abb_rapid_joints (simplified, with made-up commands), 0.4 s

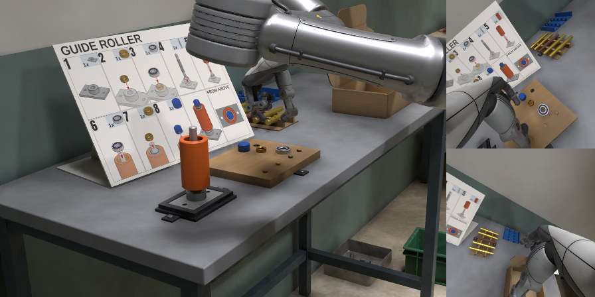R joints 105 61 -58 91 -100 101 -120, 610 -160 325, 0 0 -100, 98 -18 0, 104, tips 9 -10 133, 25 112 135, 7 113 135, -11 113 131. L joints 92 69 -81 134 72 -79 90, 563 166 97, -16 0 -99, -99 -4 16, 26, tips 15 -21 122, 17 -79 123, 6 -47 80, -11 -43 71. Torso joints 582. Camera -243 1112 446, 67 -67 -31, -71 -70 -4
T_ROB_R: MoveAbsJ [105.0,61.0,-58.3,90.8,-100.1,100.8,-119.6], v10, fine, tool0;
T_ROB_R: g_MoveTo 103.7;
T_ROB_R: Set_thumb [8.8,-10.0,133.1];
T_ROB_R: Set_index [24.9,112.2,134.9];
T_ROB_R: Set_middle [6.5,112.7,135.3];
T_ROB_R: Set_ring [-11.4,113.1,131.3];
T_ROB_L: MoveAbsJ [92.4,68.7,-80.8,133.8,72.4,-79.0,90.3], v10, fine, tool0;
T_ROB_L: g_MoveTo 26.2;
T_ROB_L: Set_thumb [14.7,-20.5,122.5];
T_ROB_L: Set_index [16.8,-79.1,123.3];
T_ROB_L: Set_middle [6.4,-46.8,80.3];
T_ROB_L: Set_ring [-10.9,-43.3,71.2];
Set_torso [581.6];

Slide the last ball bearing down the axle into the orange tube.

T_ROB_R: MoveAbsJ [105.1,61.0,-58.2,90.7,-100.0,100.9,-119.6], v10, fine, tool0;
T_ROB_L: MoveAbsJ [91.6,62.3,-83.0,131.4,69.8,-78.3,93.0], v150, fine, tool0;
T_ROB_L: g_MoveTo 25.7;
T_ROB_L: Set_thumb [14.7,-21.5,122.5];
T_ROB_L: Set_index [16.8,-80.1,123.3];
T_ROB_L: Set_middle [6.4,-46.8,80.4];
T_ROB_L: Set_ring [-10.9,-43.3,72.2];
Set_torso [580.6];
